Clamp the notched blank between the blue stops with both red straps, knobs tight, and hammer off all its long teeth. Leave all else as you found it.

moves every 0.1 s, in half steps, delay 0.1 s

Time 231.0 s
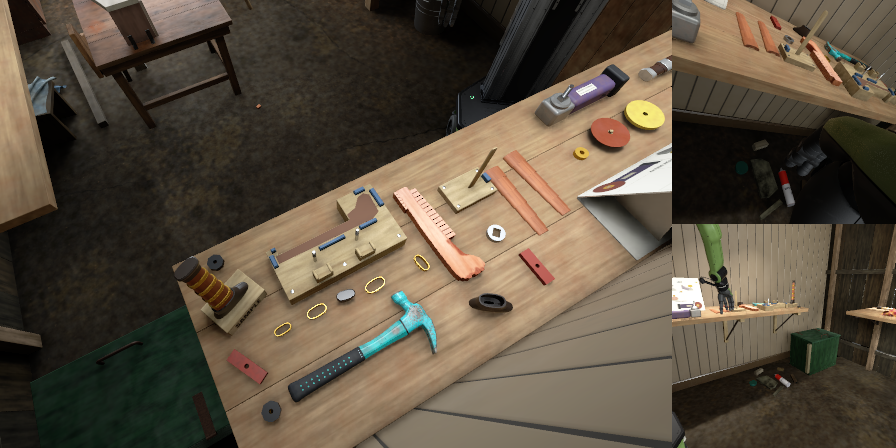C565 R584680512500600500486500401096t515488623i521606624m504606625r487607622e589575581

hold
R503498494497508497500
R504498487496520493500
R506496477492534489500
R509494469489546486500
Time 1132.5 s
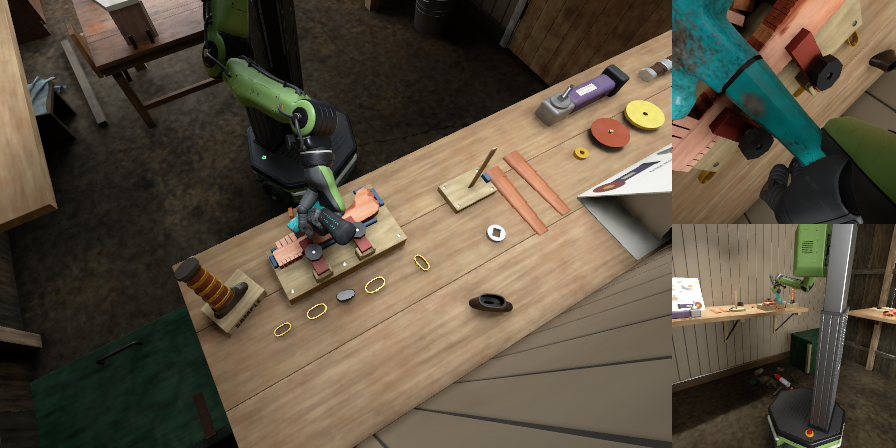C565 R485665322450525417575560473000t534565602i521542563m505540564r490537561e441645418

Rr500506490e485498499
Re488506498
R491502495e491518496
Re488516498
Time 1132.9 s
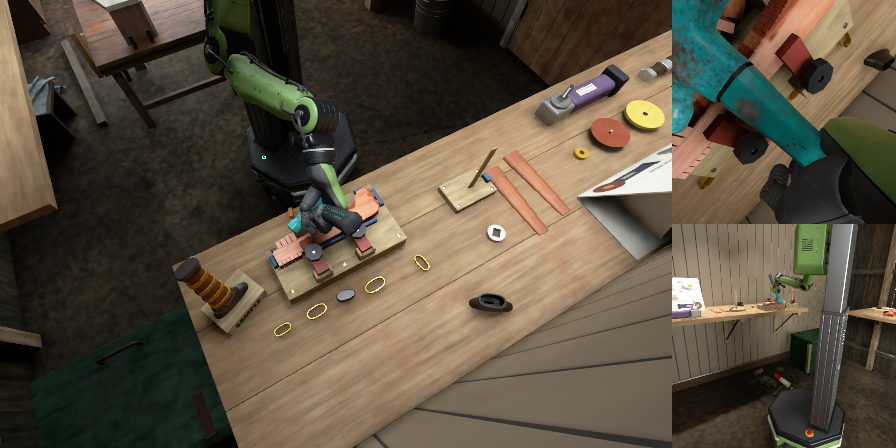C565 R485665321450526417576558473000t534565602i521542563m505540564r490537561e443643418

R489500489499494504500
R486500491i499504495
R489498494
R549468535506504479500r499506489
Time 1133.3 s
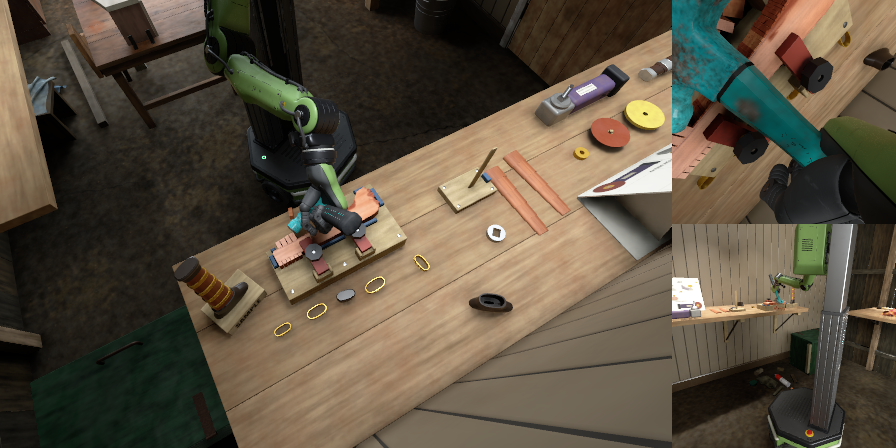C565 R485665321450527418576558472000t534565602i520542563m505540564r490537561e442643418

R628420593518520445500e574512508
R676372647529532421500e615516511
R678352681537534418500r499506491e640510514
R649332696541532419500
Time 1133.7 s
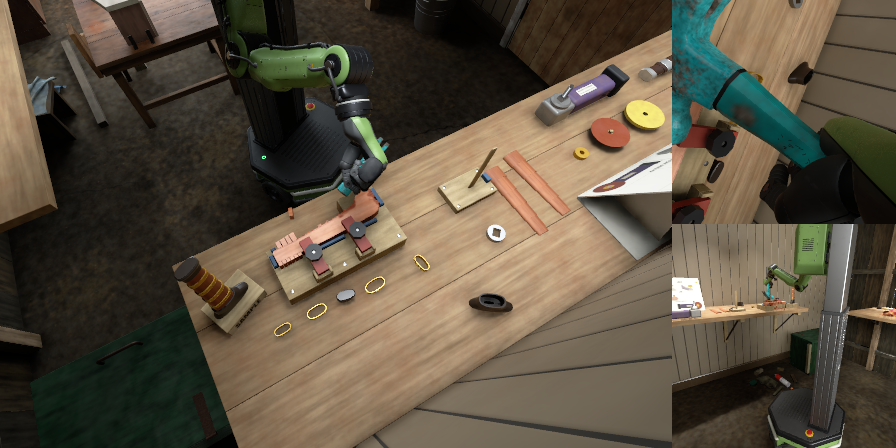C565 R513645347456561434590523462000t534565602i520542563m505540563r490537558e461644421

R610336697544530422500e641472523
R540436577522512470500
R465582410490484537500
R395672302472466581500i500505496
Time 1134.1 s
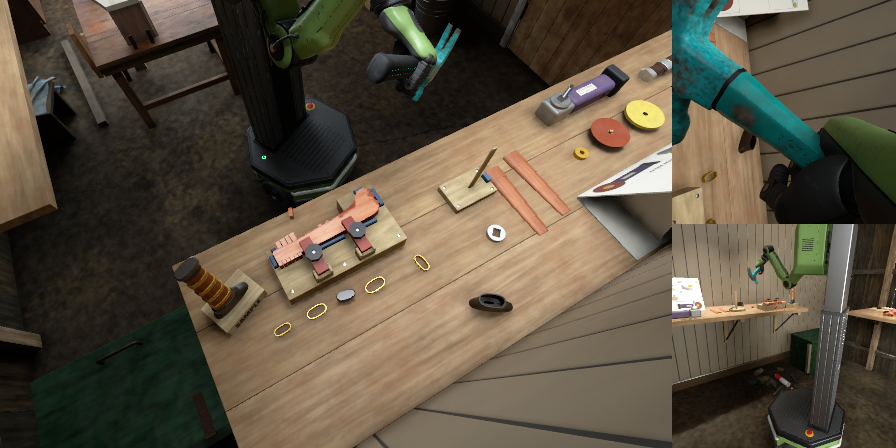C565 R523634362464574444590511457000t534565602i520541563m505539563r490537558e472642422

R343690287468458591500r500506492
R311660316468456591500e365502484
R284618347468456591500e370494483
R301580381475462578500i501505496e396490487
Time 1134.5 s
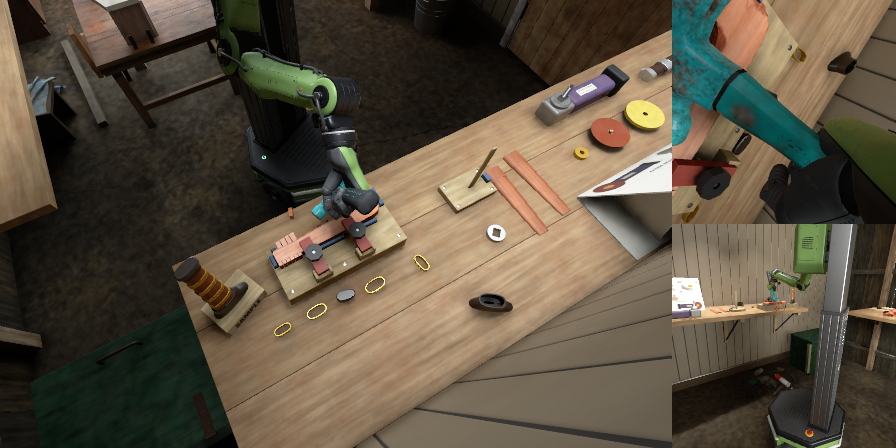C565 R489664323449533421579555472000t534565602i520541563m505539563r490537558e450642419

R457516473497488520500m500510499e478496496
R489500483498496499500
R487502489e487500500
Ri500504496e485508499
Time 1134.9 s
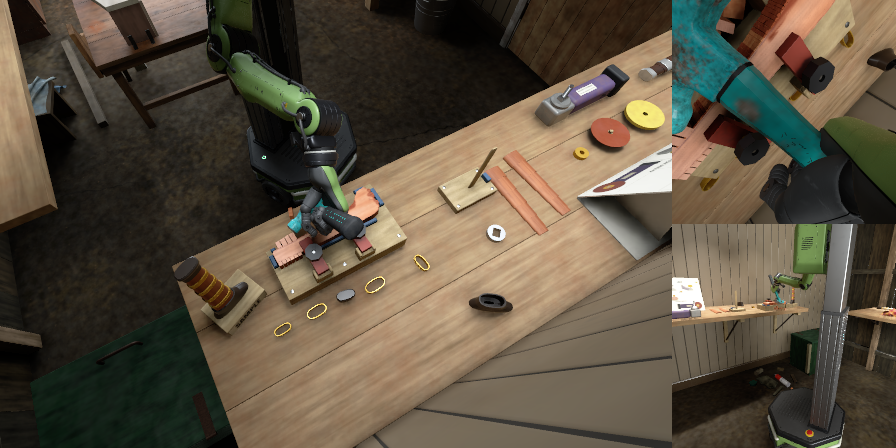C565 R484665320449529419576559473000t534565602i521542563m506540564r490537561e444640418

R491502495e488518498
Re486518497
R487502489r499506489
R488500491499494504500
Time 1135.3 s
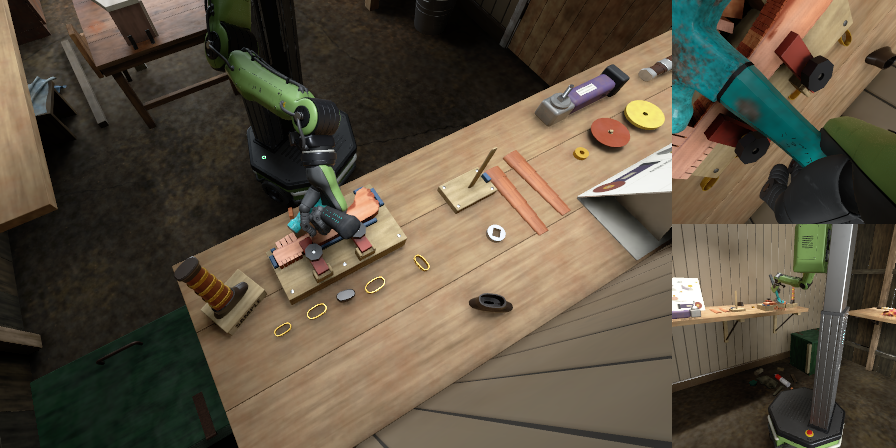C565 R484665320449529419576559473000t534565602i521542563m506540564r490537561e444640418

R496496499499494502500m499509498
R514486509500498494500
R538472525503502486500i499504496
R569458545508504478500
